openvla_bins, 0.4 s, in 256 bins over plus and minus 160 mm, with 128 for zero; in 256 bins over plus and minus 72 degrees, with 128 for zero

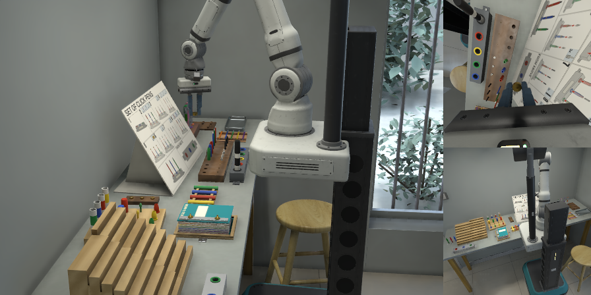R -95 -128 2106, 0 95 32, -97 8 -22, 19. Base. Camera 1531, 0 -95 -32

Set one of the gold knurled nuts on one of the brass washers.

120 151 64 128 100 119 33 128 128 128
